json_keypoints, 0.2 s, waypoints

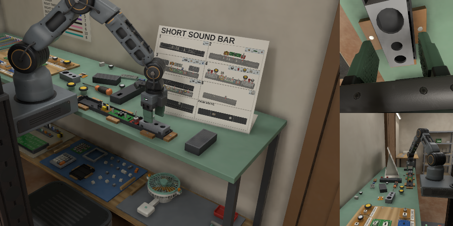R 285 -416 67, 0 1 -100, 100 0 0, 56. Base. Camera -631 -1153 695, 72 52 -46, 60 -80 4
{"arm": {"points": [285.0, -416.6, 187.0, 246.9, -415.5, 67.0, 323.0, -415.5, 67.0]}, "base": [0.0, 0.0, 0.000]}

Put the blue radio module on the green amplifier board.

{"arm": {"points": [296.6, -388.0, 196.1, 266.4, -385.5, 76.3, 325.3, -389.3, 75.9]}}
